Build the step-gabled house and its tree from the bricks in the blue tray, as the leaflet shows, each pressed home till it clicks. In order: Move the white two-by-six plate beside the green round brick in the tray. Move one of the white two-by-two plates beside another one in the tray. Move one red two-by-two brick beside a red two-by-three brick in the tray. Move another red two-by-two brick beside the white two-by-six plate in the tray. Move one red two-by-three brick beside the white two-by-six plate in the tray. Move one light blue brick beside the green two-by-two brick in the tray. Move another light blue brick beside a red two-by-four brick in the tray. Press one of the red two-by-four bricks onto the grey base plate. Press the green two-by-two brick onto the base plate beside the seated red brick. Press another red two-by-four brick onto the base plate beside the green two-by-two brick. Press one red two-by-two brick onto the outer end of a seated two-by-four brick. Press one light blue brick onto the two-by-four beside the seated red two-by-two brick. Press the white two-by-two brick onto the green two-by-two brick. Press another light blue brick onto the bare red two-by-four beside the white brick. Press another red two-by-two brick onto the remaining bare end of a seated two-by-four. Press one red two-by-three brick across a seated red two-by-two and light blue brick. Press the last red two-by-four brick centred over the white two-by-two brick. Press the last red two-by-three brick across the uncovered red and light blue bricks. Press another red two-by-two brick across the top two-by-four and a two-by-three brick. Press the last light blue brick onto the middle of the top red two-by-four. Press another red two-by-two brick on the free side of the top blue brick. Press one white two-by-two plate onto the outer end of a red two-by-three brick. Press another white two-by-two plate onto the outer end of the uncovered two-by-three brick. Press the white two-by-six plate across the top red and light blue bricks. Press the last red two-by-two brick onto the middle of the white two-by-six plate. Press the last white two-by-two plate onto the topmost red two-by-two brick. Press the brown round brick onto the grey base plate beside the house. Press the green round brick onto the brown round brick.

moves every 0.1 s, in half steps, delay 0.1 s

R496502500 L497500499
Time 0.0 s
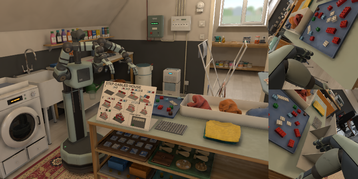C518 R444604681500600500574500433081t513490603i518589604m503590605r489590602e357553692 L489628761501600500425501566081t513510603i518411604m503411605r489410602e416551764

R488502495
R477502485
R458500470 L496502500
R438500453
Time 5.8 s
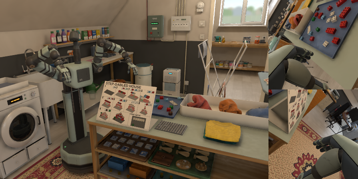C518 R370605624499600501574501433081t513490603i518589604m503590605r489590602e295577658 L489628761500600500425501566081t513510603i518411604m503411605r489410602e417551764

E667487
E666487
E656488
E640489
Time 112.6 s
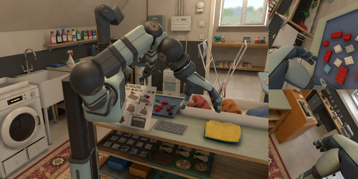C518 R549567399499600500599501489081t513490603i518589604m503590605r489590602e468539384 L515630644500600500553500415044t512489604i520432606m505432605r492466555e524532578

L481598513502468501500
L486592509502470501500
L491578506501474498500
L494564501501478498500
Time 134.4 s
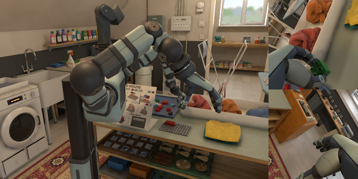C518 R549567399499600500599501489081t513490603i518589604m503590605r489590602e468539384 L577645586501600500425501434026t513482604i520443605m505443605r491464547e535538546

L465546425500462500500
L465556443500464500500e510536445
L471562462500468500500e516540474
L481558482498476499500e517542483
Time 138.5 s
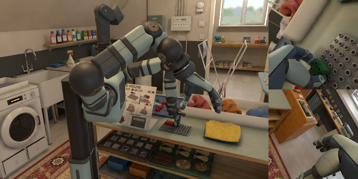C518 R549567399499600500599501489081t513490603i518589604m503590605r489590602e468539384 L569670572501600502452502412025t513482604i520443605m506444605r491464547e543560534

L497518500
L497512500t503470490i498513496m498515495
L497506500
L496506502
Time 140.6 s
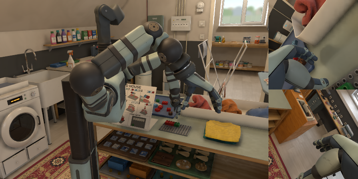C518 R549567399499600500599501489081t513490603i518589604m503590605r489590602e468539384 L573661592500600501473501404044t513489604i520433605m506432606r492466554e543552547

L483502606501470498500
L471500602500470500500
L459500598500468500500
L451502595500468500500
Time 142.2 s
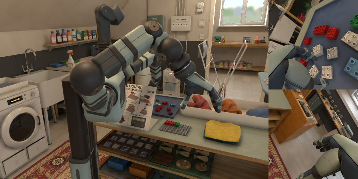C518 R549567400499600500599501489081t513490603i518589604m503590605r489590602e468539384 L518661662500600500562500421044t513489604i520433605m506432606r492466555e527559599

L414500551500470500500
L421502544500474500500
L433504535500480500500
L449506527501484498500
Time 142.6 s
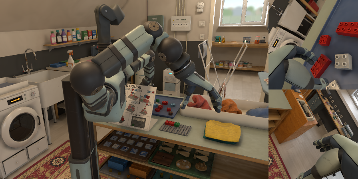C518 R549567400499600500599501489081t513490603i518589604m503590605r489590602e468539384 L501661672500600499576500435044t513489604i520433605m506432606r492466555e519562608

L468510517501488498500
L483512507502492501500
hold
hold
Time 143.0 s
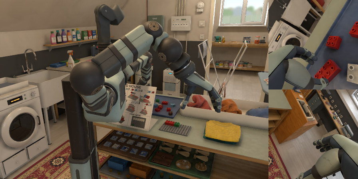C518 R549567400499600500599501489081t513490603i518589604m503590605r489590602e468539384 L497663675500600500580500440044t513489604i520433605m506432606r492466555e516565610

hold
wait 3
L498502499
L498502496
hold
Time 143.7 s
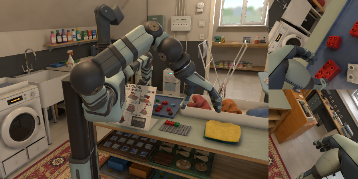C518 R549567400499600500599501489081t513490603i518589604m503590605r489590602e468539384 L497663675499600500580500440044t513489604i520433605m506432606r492466555e517565610

hold
hold
L496510499
L494518498500500497500
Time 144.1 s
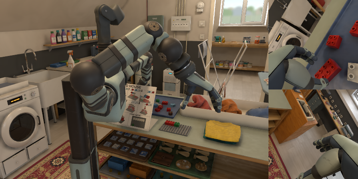C518 R549567400499600500599501489081t513490603i518589604m503590605r489590602e468539384 L497664674499600500580500440044t513489604i520433605m506432606r492466555e516565610

L496528499
L498532499
L498526499
L498516499
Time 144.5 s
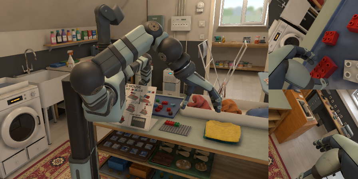C518 R549567400499600500599501489081t513490603i518589604m503590605r489590602e468539384 L496669674500600500580500440044t513489604i520433605m506432606r492466555e516569612

L498508499
L498504499
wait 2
Lt500498500i500502500m500502500
Lt500495500i500505500m500506500
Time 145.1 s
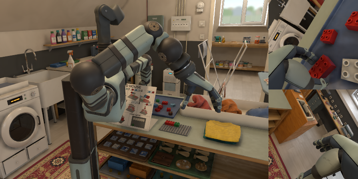C518 R549567400499600500599501489081t513490603i518589604m503590605r489590602e468539384 L496670674501600500580499440044t513489604i520433605m506432606r492466555e516570612

hold
Lt500495500i500505500m500506500
Lt500496500i500505500m500506500
Lt500496500i500505500m500506500
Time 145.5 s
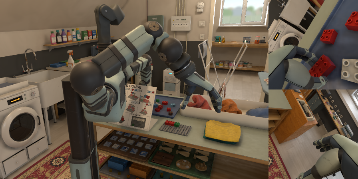C518 R549567400499600500599501489081t513490603i518589604m503590605r489590602e468539384 L496670674501600500580499440031t513484604i520439605m505440606r492466555e516570612

Lt499496500i500505500m500506500
Lt499501500i500505500m500501499
Lt500494499i499502499m500504498
Lt501485497i499504499m499506497r500500498
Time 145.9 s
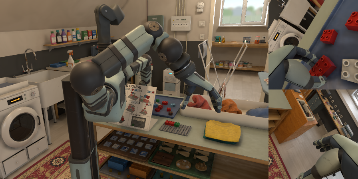C518 R549567400499600500599501489081t513490603i518589604m503590605r489590602e468539384 L496670674501600500580499440029t512484605i520443605m506443605r492466555e516570612

Lt502479495i499506498m499509497
Li499507498r500500497
Lt502481495i499509498m500510497
Lr500500498
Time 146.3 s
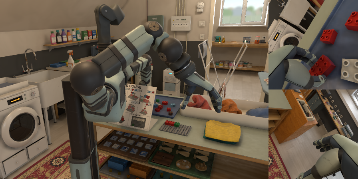C518 R549567400499600500599501489081t513490603i518589604m503590605r489590602e468539384 L497670674501600500580499440026t513482604i520442605m505443605r492466552e516570612

Lr500500498
L498500499
L498488499t501481495r500500498
L500474497
L510458493500506500500r500499498
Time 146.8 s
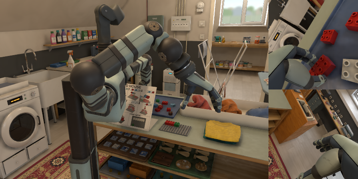C518 R549567400499600500599501489081t513490603i518589604m503590605r489590602e468539384 L497668674501600500580499440026t513482604i520443605m505443605r492466550e516568611

L525446486500512500500
L554454470500520500500
L579474451500528500500r500499499
L592492441500532500500
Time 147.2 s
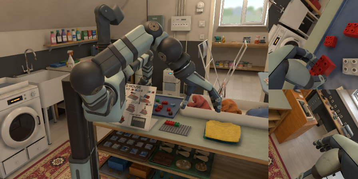C518 R549567400499600500599501489081t513490603i518589604m503590605r489590602e468539384 L505659670501600500573499431026t513482604i520443605m505443605r492465548e521558604

L593500439500532500500
L590502437500530500500
L585502433500530500500r500499499
L583502429500532500500
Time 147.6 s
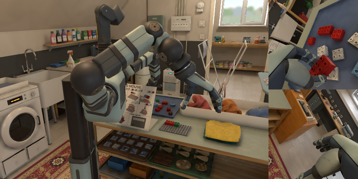C518 R549567400499600500599501489081t513490603i518589604m503590605r489590602e468539384 L525658656500600500554500416026t513482604i520443605m505443605r492465548e530554592

L581502425500532500500
L579502421500532497500
L576504419500530497500e529488432
L572504417500530500500
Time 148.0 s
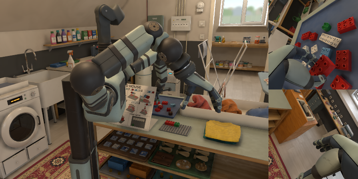C518 R549567400499600500599501489081t513490603i518589604m503590605r489590602e468539384 L543658639501600500533500405026t513482604i520443605m505443605r492464547e537552579

L569502414500532500500
L564502411498532499500
L561502408498532499500
L557502408500532500500
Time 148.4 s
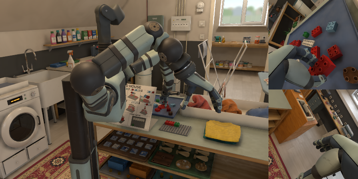C518 R549567399499600500599501489081t513490603i518589604m503590605r489590602e468539384 L558658620501600500510500400026t513482604i520443605m505443605r492464547e541551565

L553502405500532500500
L550502400498530499500
L545502399498530499500
L541502399501532498500
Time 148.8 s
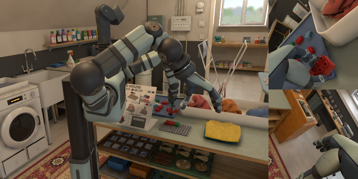C518 R549567399499600500599501489081t513490603i518589604m503590605r489590602e468539384 L570658599501600500486500401026t513482604i520443605m505443605r492464547e542550551

L535502400501532498500
L530504403498530499500
L528504409498526499500
L522510425500522500500t500481495
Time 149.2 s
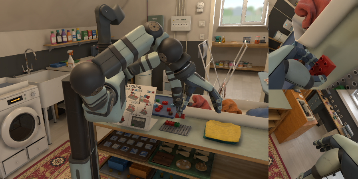C518 R549567399499600500599501489081t513490603i518589604m503590605r489590602e468539384 L578658577502600500464501407026t513482604i520443605m505443605r492464547e541550537

L514516443500518500500
L506520467498514499500
L502520487498508499500
L500512497
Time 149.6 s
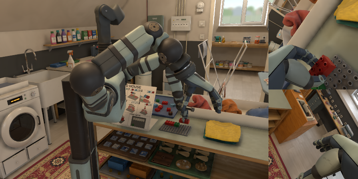C518 R549567399499600500599501489081t513490603i518589604m503590605r489590602e468539384 L580661566502600500453501412026t512482604i520443605m505443606r492464547e541553533

hold
L499502502
hold
hold
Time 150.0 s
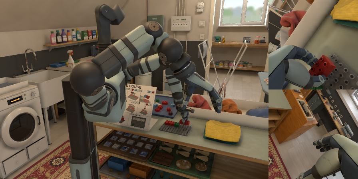C518 R549567399499600500599501489081t513490603i518589604m503590605r489590602e468539384 L581662566502600500452501412026t512482604i520443605m505443606r492464547e541553532

L498508503502498504500
L498514506504496505500
L498520506503496502500
L498522503
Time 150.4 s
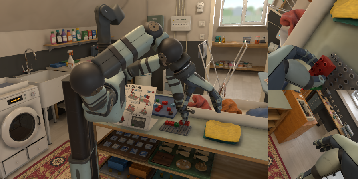C518 R549567399499600500599501489081t513490603i518589604m503590605r489590602e468539384 L581664566500600501454501411026t512482604i520443605m505443606r492464547e542556532

L497520500
L499514502
L498512503
L498512503
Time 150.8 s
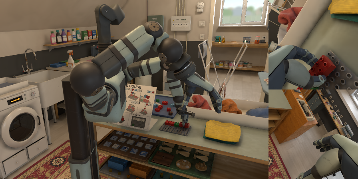C518 R549567399499600500599501489081t513490603i518589604m503590605r489590602e468539384 L580668566500600502454502411026t512482604i520443605m505443606r492464547e543559532

L498510503
hold
hold
hold
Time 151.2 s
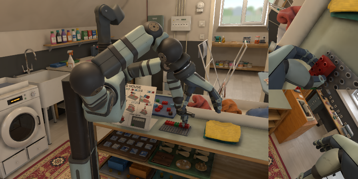C518 R549567399499600500599501489081t513490603i518589604m503590605r489590602e468539384 L580668566500600502454502411026t512482604i520443605m505443605r492464547e543559532

L496502502
hold
L496504502
L496504502
hold
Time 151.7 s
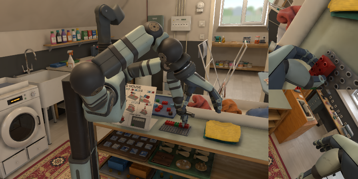C518 R549567399499600500599501489081t513490603i518589604m503590605r489590602e468539384 L580668566500600502454502411026t512482604i520443605m505443606r492464547e543559532

hold
L496506502t503478494i499511497m499511496
L496510502t504471489i499514495m499515494
L497514500t504470489i498515495
L497518500t503469488i498516495m499516494
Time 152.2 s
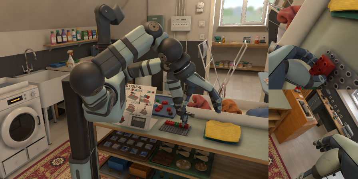C518 R549567399499600500599501489081t513490603i518589604m503590605r489590602e468539384 L580669566501600502454502411025t513481604i520443605m505443605r492464547e543560532

L497522500
L497528500m500516494
L496532499m500517493
L496530499
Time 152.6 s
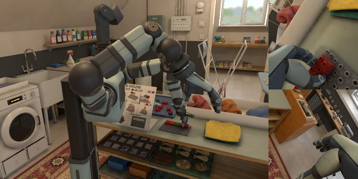C518 R549567399499600500599501489081t513490603i518589604m503590605r489590602e468539384 L580670566501600503454503411025t512481604i520444605m505444605r492464547e543562532

L496530499
L496526499
L496514499
L494504501
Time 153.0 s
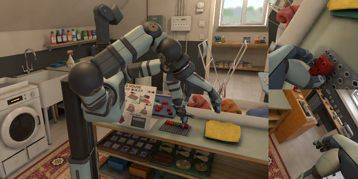C518 R549567399499600500599501489081t513490603i518589604m503590605r489590602e468539384 L580670566501600502454503411025t512482604i520444605m504444604r492464547e543562532

L496504502
hold
L494504501
hold
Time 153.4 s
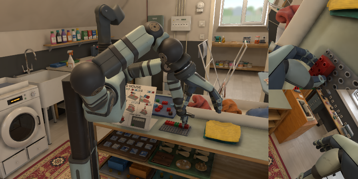C518 R549567399499600500599501489081t513490603i518589604m503590605r489590602e468539384 L580670567500600502454502411025t512482604i520444605m504444605r492464547e543561532

hold
L499504502t502475493i499511497m500512496
L500502503t501491499i500504499m500504499
Lt500501500i500499500m500499500
hold
L499500502i500499500m500499500
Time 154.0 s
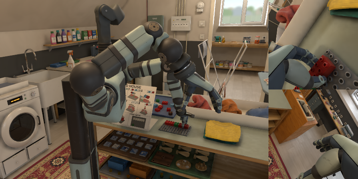C518 R549567399499600500599501489081t513490603i518589604m503590605r489590602e468539384 L580670567500600502454502411029t512485604i520443605m504443605r492464547e543561532

L499498502t500500499i500499500m500499500
L499488502t500502500i500497500m500497500
L499476504500498500500t500505500i500493500m500493500r500501502
L495464521500494500500t501506500i500491500m501491500r500501504e489464505
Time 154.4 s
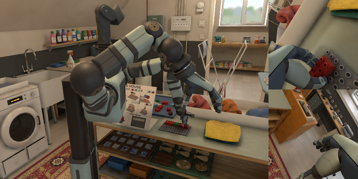C518 R549567399499600500599501489081t513490603i518589604m503590605r489590602e468539384 L580668567500600502454502411033t512486604i520441605m504441605r492464547e542558532

L490460545500488500500t501503500r500501504e490460520
L482472576499484502500r500501505e498470543
L478490600497482500500r500501504
L475500610498484499500t500499500r500501504
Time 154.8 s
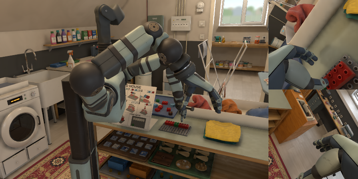C518 R549567399499600500599501489081t513490603i518589604m503590605r489590602e468539384 L578660578499600501463501407044t513490604i520433605m505433605r492465552e542552541

L477502611498484499500
L476502609500486500500
L476502609500488500500
L476500609500488500500
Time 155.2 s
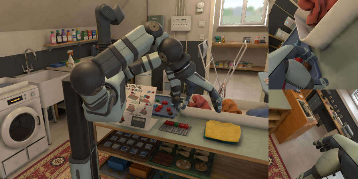C518 R549567399499600500599501489081t513490603i518589604m503590605r489590602e468539384 L573661602500600500474500404044t513489604i520433605m505433605r492466555e543553556

L476500609500490500500
L478502602500494500500
L479502594498496499500
L481502578500496500500
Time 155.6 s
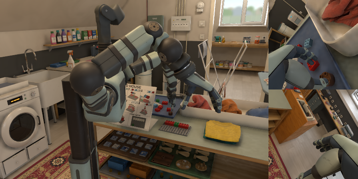C518 R549567400499600500599501489081t513490603i518589604m503590605r489590602e468539384 L568661625499600500480500402044t513489604i520433605m505433605r492466555e541555571

L486504561
L490510537
L494512518
L497508508
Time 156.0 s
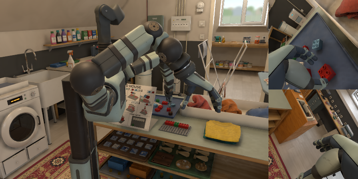C518 R549567400499600500599501489081t513490603i518589604m503590605r489590602e468539384 L566662636499600500481500402044t513489604i520433605m505433605r492466555e540558577

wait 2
L498502499
hold
L496506499500500497500
L493512500
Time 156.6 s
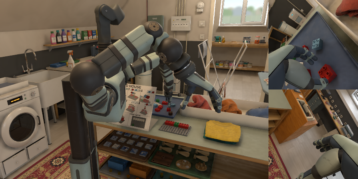C518 R549567400499600500599501489081t513490603i518589604m503590605r489590602e468539384 L566662637499600500481500402044t513489604i520433605m505433605r492466555e540558578

L491520499
L494528498
L496528499
L499522502
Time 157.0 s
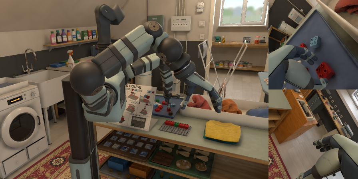C518 R549567400499600500599501489081t513490603i518589604m503590605r489590602e468539384 L565667636500600500481500402044t513489604i520433605m505433605r492466555e541562579

L499516502
L498510499
L498506499
hold
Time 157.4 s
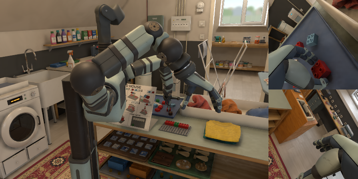C518 R549567400499600500599501489081t513490603i518589604m503590605r489590602e468539384 L565670636500600500481500402044t513489604i520433605m505433605r492466555e541564579

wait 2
Lt500496500i500503500m500503500
Lt500495500i500505500m500505500
hold
Lt500496500i500505500m500505500
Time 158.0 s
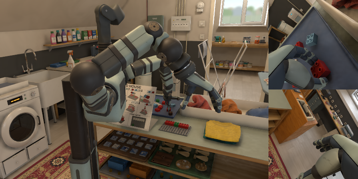C518 R549567400499600500599501489081t513490603i518589604m503590605r489590602e468539384 L565670636500600500481500402037t513486604i520436605m505436605r492466555e541564579

Lt500496500i500505500m500505500
Li500505500m500505500
Lt500497500i500505500m500505500
Lt499500500i499500500m500501500
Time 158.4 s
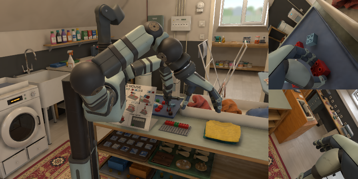C518 R549567400499600500599501489081t513490603i518589604m503590605r489590602e468539384 L565670636500600500481500402029t513483604i520441605m505441605r492466555e541564579

Lt500492499i499502499m500502499r500500499
Lt501485497i499505499m500505498r500500497
Lt502481495i499508498m500508497
hold
Lt501483496i499510498m500510497r500500498
